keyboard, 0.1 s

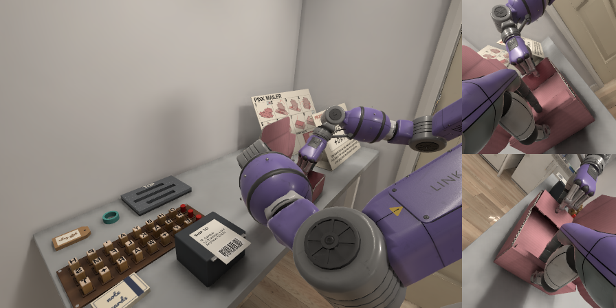R 269 403 758, -13 98 11, -68 0 -74, 0, tips 14 37 123, 17 54 122, 7 45 62, -10 44 55. L 145 382 602, 6 96 26, -59 25 -77, 13, tips 15 -26 124, 15 -64 124, 7 -44 67, -10 -41 59. Base. Camera 449, 0 39 92, 100 -1 0

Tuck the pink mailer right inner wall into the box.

R> thumb 0 -1 1 L> f3 w1 k3 j2 middle 0 0 1
